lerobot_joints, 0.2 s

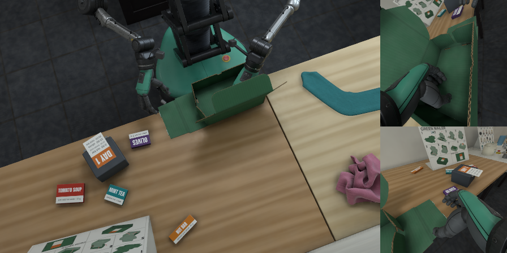R joints -8 45 1 130 10 -67 98, 484 -309 872, 50 35 -79, 57 -82 0, 73, tips 15 2 124, 21 91 126, 4 90 125, -12 91 122, -28 93 108. L joints 62 28 -69 90 57 -56 5, 531 -12 818, -1 0 -100, -63 78 1, 37, tips 15 -21 124, 21 -73 125, 4 -73 125, -12 -73 121, -27 -75 109. Torso joints 243. Base. Camera 1093 -338 2180, -34 7 -94, 34 94 -5
{"right_j1.pos": -7.8, "right_j2.pos": 44.7, "right_j3.pos": 1.3, "right_j4.pos": 130.0, "right_j5.pos": 10.3, "right_j6.pos": -67.2, "right_j7.pos": 97.8, "right_grip.pos": 76, "right_thumb_x.pos": 15.0, "right_thumb_y.pos": 2.5, "right_thumb_z.pos": 124.1, "right_index_x.pos": 21.1, "right_index_y.pos": 90.6, "right_index_z.pos": 125.5, "right_middle_x.pos": 4.0, "right_middle_y.pos": 90.5, "right_middle_z.pos": 125.2, "right_ring_x.pos": -12.5, "right_ring_y.pos": 91.0, "right_ring_z.pos": 121.7, "right_little_x.pos": -27.7, "right_little_y.pos": 92.6, "right_little_z.pos": 108.0, "left_j1.pos": 62.0, "left_j2.pos": 28.1, "left_j3.pos": -68.7, "left_j4.pos": 89.9, "left_j5.pos": 57.1, "left_j6.pos": -56.1, "left_j7.pos": 4.8, "left_grip.pos": 38, "left_thumb_x.pos": 15.4, "left_thumb_y.pos": -21.0, "left_thumb_z.pos": 124.0, "left_index_x.pos": 21.1, "left_index_y.pos": -72.7, "left_index_z.pos": 125.3, "left_middle_x.pos": 4.1, "left_middle_y.pos": -72.6, "left_middle_z.pos": 125.2, "left_ring_x.pos": -12.1, "left_ring_y.pos": -73.0, "left_ring_z.pos": 121.2, "left_little_x.pos": -27.4, "left_little_y.pos": -74.7, "left_little_z.pos": 109.5, "t1.pos": 243.1, "forward.pos": 0.0, "left.pos": 0.0, "turn_left.pos": 0.0}

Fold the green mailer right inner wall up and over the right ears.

{"right_j1.pos": -12.6, "right_j2.pos": 39.3, "right_j3.pos": 1.9, "right_j4.pos": 131.6, "right_j5.pos": -0.6, "right_j6.pos": -70.2, "right_j7.pos": 105.7, "right_grip.pos": 76, "right_thumb_x.pos": 14.8, "right_thumb_y.pos": 2.5, "right_thumb_z.pos": 124.1, "right_index_x.pos": 21.0, "right_index_y.pos": 90.4, "right_index_z.pos": 125.5, "right_middle_x.pos": 4.1, "right_middle_y.pos": 90.6, "right_middle_z.pos": 125.2, "right_ring_x.pos": -12.5, "right_ring_y.pos": 91.2, "right_ring_z.pos": 121.7, "right_little_x.pos": -27.6, "right_little_y.pos": 92.6, "right_little_z.pos": 108.1, "left_j1.pos": 61.8, "left_j2.pos": 27.7, "left_j3.pos": -69.2, "left_j4.pos": 89.0, "left_j5.pos": 56.9, "left_j6.pos": -56.4, "left_j7.pos": 4.8, "left_grip.pos": 40, "left_thumb_x.pos": 15.5, "left_thumb_y.pos": -21.0, "left_thumb_z.pos": 124.5, "left_index_x.pos": 21.0, "left_index_y.pos": -73.9, "left_index_z.pos": 125.5, "left_middle_x.pos": 4.1, "left_middle_y.pos": -74.8, "left_middle_z.pos": 127.0, "left_ring_x.pos": -12.1, "left_ring_y.pos": -73.7, "left_ring_z.pos": 121.2, "left_little_x.pos": -27.7, "left_little_y.pos": -74.8, "left_little_z.pos": 109.5, "t1.pos": 243.4, "forward.pos": 0.1, "left.pos": 0.0, "turn_left.pos": 0.0}
